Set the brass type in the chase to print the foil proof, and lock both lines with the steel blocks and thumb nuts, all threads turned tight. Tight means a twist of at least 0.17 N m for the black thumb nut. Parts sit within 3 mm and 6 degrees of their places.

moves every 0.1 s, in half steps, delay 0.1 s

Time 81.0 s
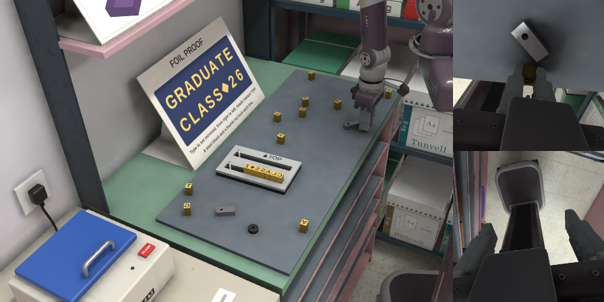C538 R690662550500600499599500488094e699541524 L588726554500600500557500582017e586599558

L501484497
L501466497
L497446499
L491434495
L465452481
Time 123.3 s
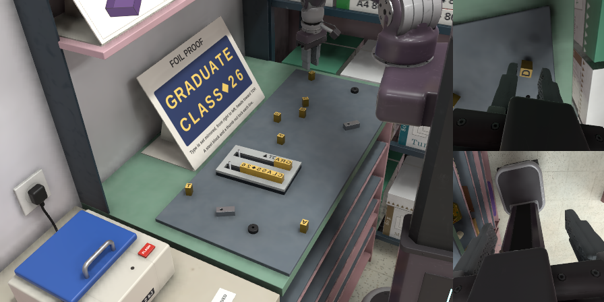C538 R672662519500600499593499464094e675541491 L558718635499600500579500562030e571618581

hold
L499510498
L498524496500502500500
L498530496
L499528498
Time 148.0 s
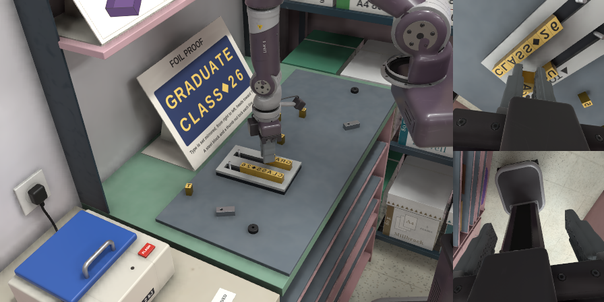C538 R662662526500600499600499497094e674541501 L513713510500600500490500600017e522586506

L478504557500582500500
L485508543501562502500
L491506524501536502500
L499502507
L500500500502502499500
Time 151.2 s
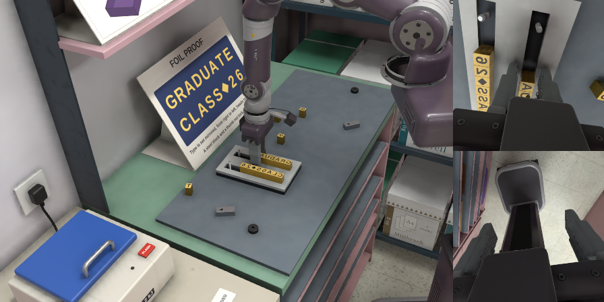C538 R662662526500600499600499497094e674541501 L509723521500600500547500588030e520597516

hold
L502484499
L499470498
L487464491501498502500
L470468483501494502500
L442480470500490500500
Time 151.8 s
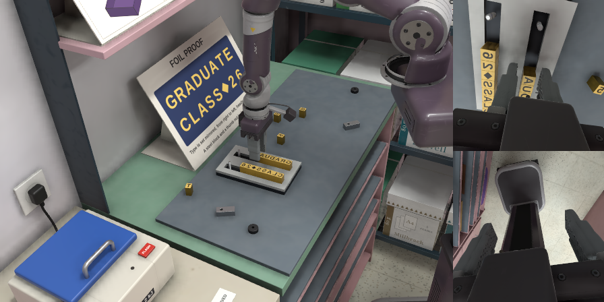C538 R662662526500600499600499497094e674541501 L507719520500600500546500589030e521593514

L416492458499486498500
L404498450500484500500
L401498449498484501500
L401498449498484501500
L404498450499486503500
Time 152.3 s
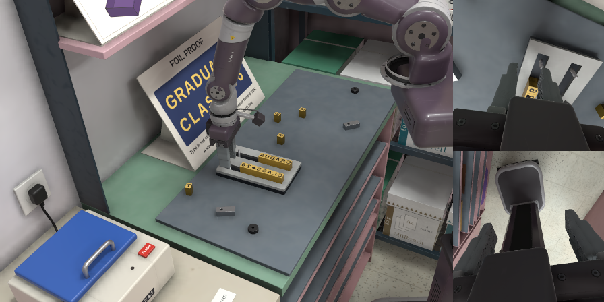C538 R662662526500600499600500497094e674541501 L482716509501600500533500594030e513598500

L406502451499486503500
L415508456499486503500
L439508469499490503500
L467506482499494503500
L488502493
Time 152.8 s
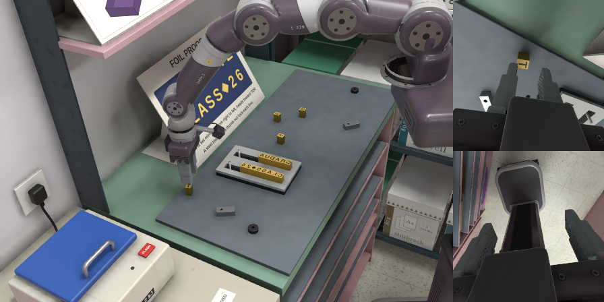C538 R662662525500600499600500497094e674541501 L461718498500600500522500597030e510612492

hold
hold
hold
L500510500
L498524501
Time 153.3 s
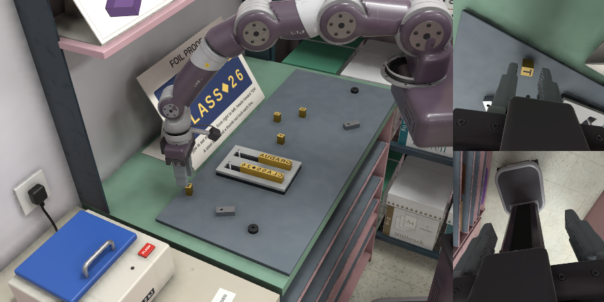C538 R662662526500600499600500497094e674541501 L460718497500600500522500598030e510612492

L500530500
L502530499
L502522499
L503512501
hold
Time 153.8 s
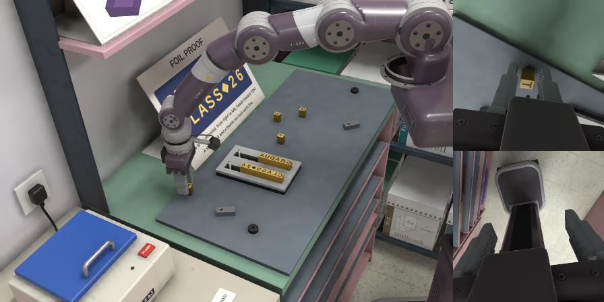C538 R662662526500600499600500497094e674541501 L459726497500600500522500598030e510621492

hold
L502498499
L502498499500498500470
hold
hold
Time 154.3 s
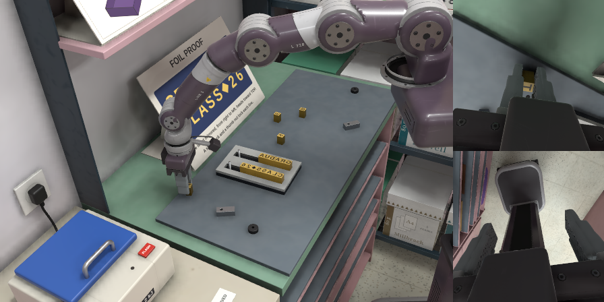C538 R662662526500600499600499497094e674541501 L459727497500600500521500598017e510621492

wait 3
L502482499
L503464501
L505444502
L511432504500502500500
L532448516500506500500
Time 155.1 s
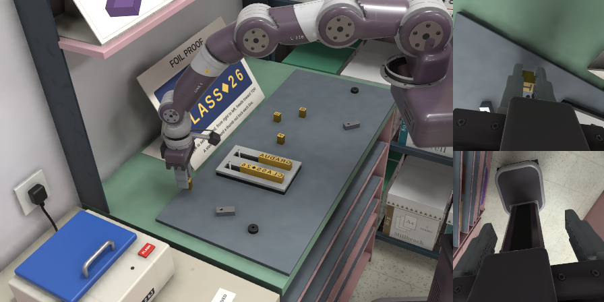C538 R662662526501600499600499497094e674541501 L460720498499600500521500598017e510614492

L557474531501510497500
L578492543501514497500
L591496552499516498500
L597498556499516498500
L600498557501516497500
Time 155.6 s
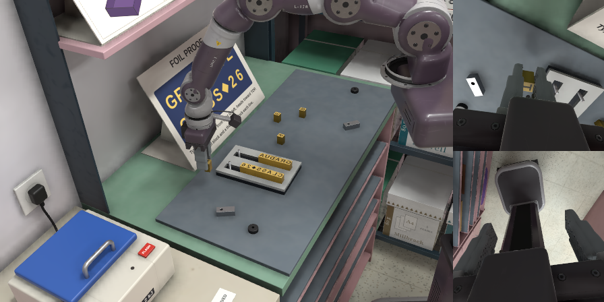C538 R662662526501600499600499497094e674541501 L478713508499600500532501595017e515595502

L598498553502516499500
L595500550500516500500
L580504544499514498500
L564508536501510497500
L536508521502506499500
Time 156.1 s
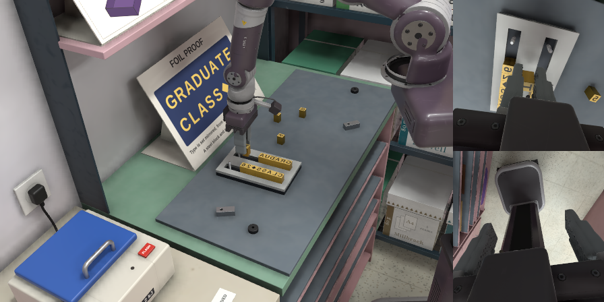C538 R662662526501600499600499497094e674541501 L502714521499600499545501589017e522590514

L512504507
L504502500
hold
hold
hold
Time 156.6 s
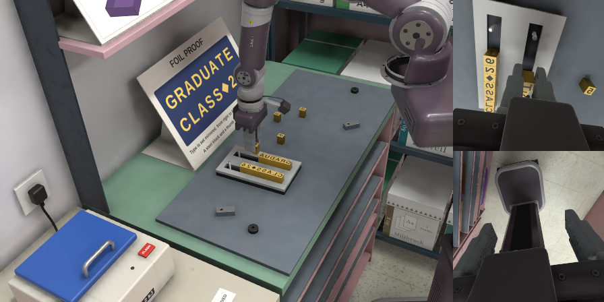C538 R662662526501600499600499497094e674541501 L505715523500600500546500589017e522591515

L502510499
L502524499
L504526498
L502522499
L504516498
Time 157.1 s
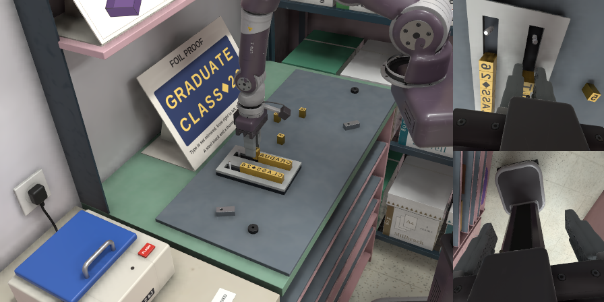C538 R662662526500600499600499497094e674541501 L505721523500600500546500589017e521596516

L504512498
L504508498
L504506498
hold
hold
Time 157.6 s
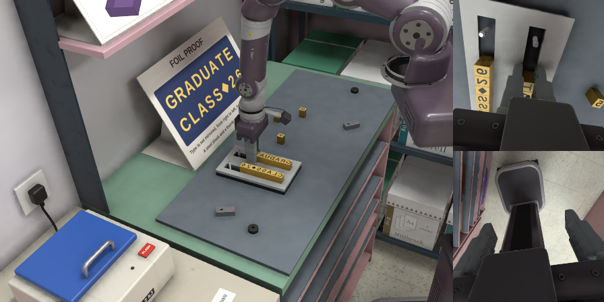C538 R662662526500600499600500497094e674541501 L505723523499600500546500589017e521598516

L502500499500500500513
hold
hold
hold
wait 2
L502482499
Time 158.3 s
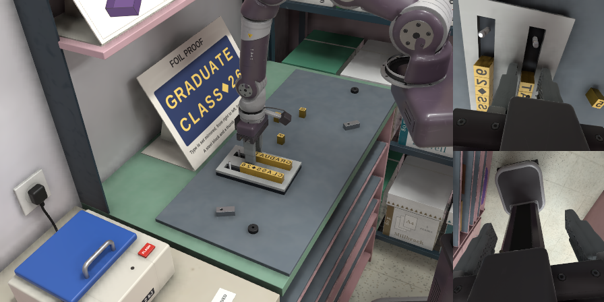C538 R662662526500600499600499497094e674541501 L505724523500600500546500589030e521598516

L503468501500504500500
L509464514500516500500
L516468534500532500500
L528480564500558500500
L539492592500582500500
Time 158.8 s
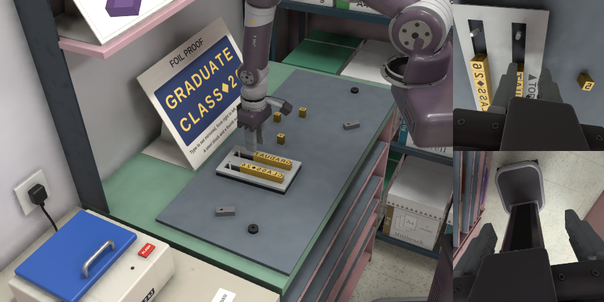C538 R662662525501600499600499497094e674541501 L508716531499600500568500574030e526592521

L545498605500594500500
L547500608499600498500
L547500608500602500500
L547500608502600499500
L547504604502596499500
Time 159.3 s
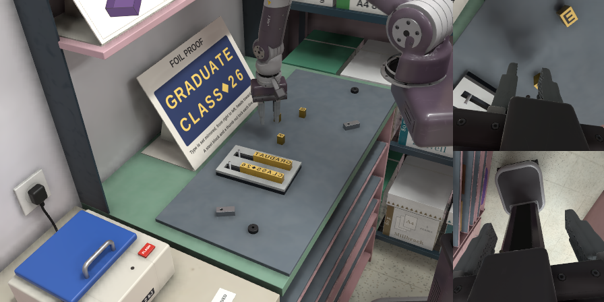C538 R662662526501600499600499497094e674541501 L519716557500600500600500500030e536594537

L543506597502588499500
L531506565502562499500
L517504536502536499500
L509502514503514501500
hold
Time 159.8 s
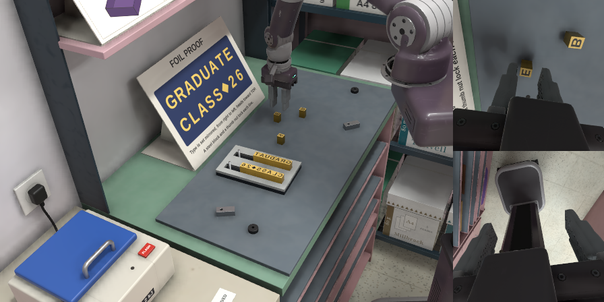C538 R662662526500600499600499497094e674541501 L527718576500600500583500444030e546600547

hold
L501498497500500500500
hold
hold
L499510498
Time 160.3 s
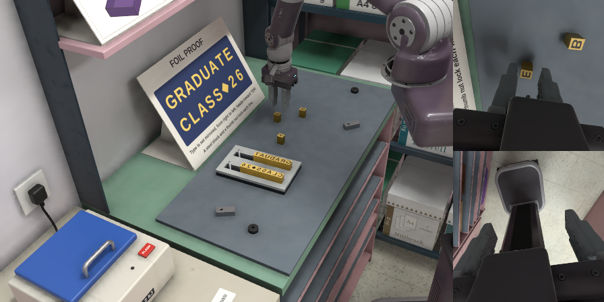C538 R662662526500600499600499497094e674541501 L527718576500600500583500444030e546600547

L498522496
L501528497
L501528497
L501522497
L502512499
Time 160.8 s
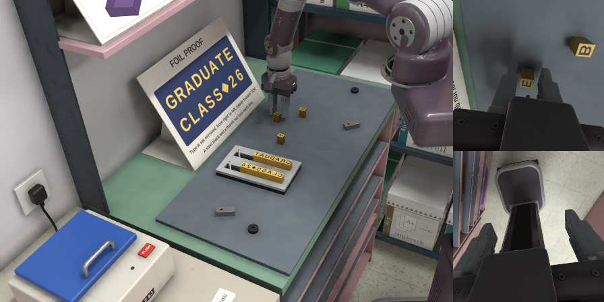C538 R662662526500600499600499497094e674541501 L526726576500600500583500444030e545607548

L504504498
hold
hold
L501496497500500500470
hold
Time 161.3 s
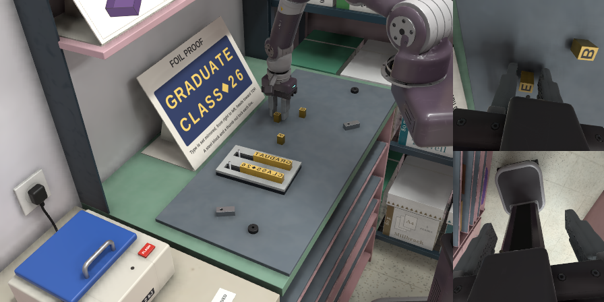C538 R662662526500600499600500497094e674541501 L527727575500600500583500444018e545607548

hold
L502498499
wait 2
L502482499
L501464497
L502444495500498500500
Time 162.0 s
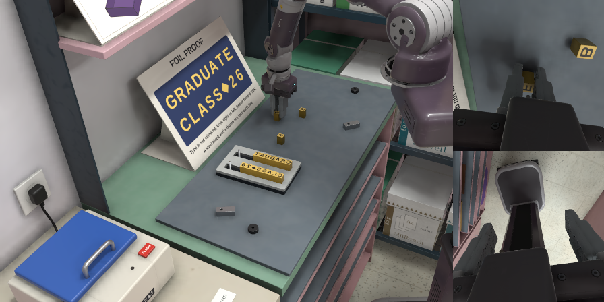C538 R662662526501600499600499497094e674541501 L526723576500600500583500444017e545604548

L498434487500492500500
L486450465500468500500
L470476437499442498500
L457492414499420498500
L451498397499404498500
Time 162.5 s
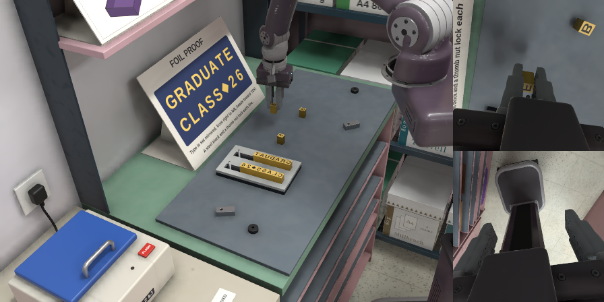C538 R662662526500600499600500497094e674541501 L520713563500600501598500482017e540593540

L449498391500400500500
L448498390498398501500
L448498390498398501500
L451498392498400501500
L460504411498416501500
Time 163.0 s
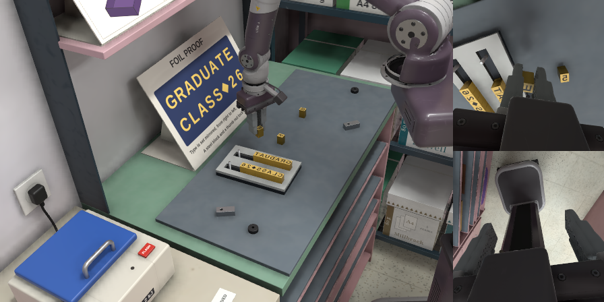C538 R662662526500600499600500497094e674541501 L506713535500600501572499569017e527590522

L468508431498436501500
L481508460498462501500
L495504485
L501500497500496500500
L502498499
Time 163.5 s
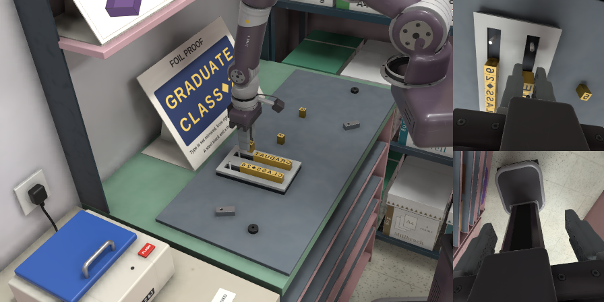C538 R662662526500600499600500497094e674541501 L501715525500600500546500589017e523592515

hold
hold
L502512499500502500500
L502526499
L504528498
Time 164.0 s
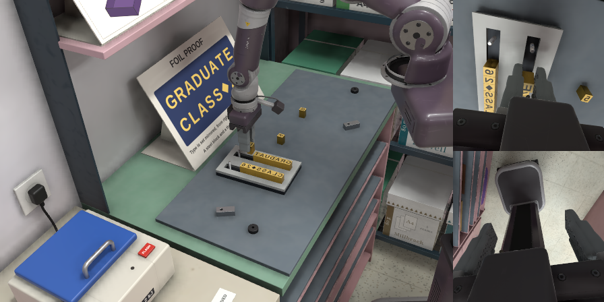C538 R662662526500600499600500497094e674541501 L501717525500600500547500588017e522593515

L504522498
L504516498
L504510498
Re502500499 L504508498e491508504
L504506498
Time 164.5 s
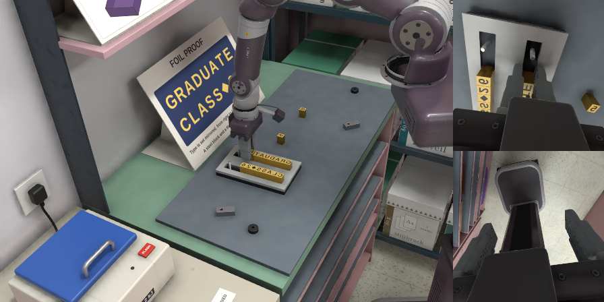C538 R662662526500600499600500497094e674541501 L501723525500600500547500588017e521599516

hold
hold
L505498497
L507498497
L507498497
L507498497
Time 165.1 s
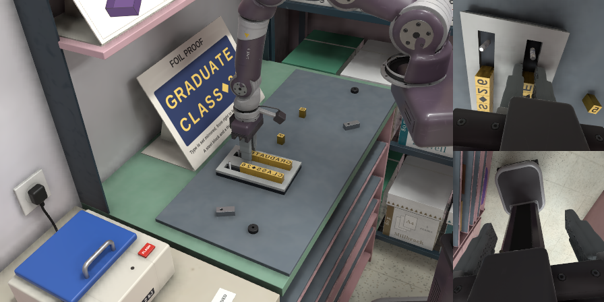C538 R662662526501600499600499497094e674541500 L502724525500600500547500588017e520599516

hold
hold
hold
L505498497500500500513
hold
hold
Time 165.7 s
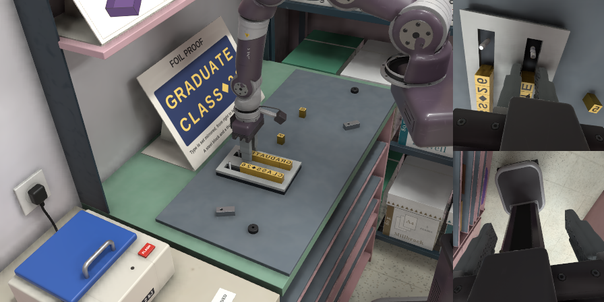C538 R662662526500600499600499497094e674541500 L503724524500600500547500588030e520599516

hold
hold
hold
L501484497
L502470495
L497464484500496500500
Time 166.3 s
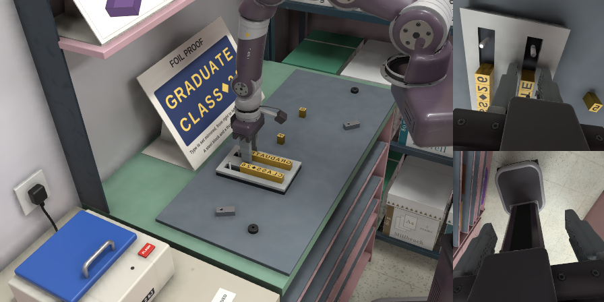C538 R662662526501600499600499497094e674541500 L503723524500600500547500588030e520598516

L491466467500490500500
L481478441500480500500
L472492416499474498500
L466500403499470498500
L465500397498468501500
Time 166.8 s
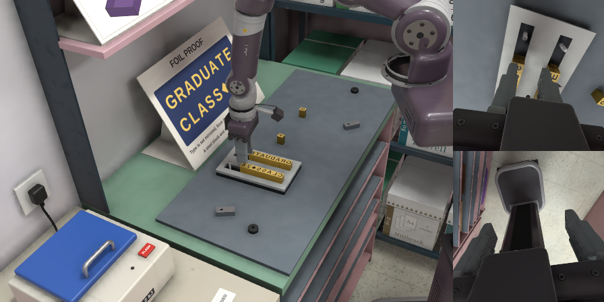C538 R662662526500600499600500497094e674541500 L497716510500600500532499595030e517592502

L467498398498468501500
L466500401498470501500
L466504405498472501500
L470506413498472501500
L479508437498480501500
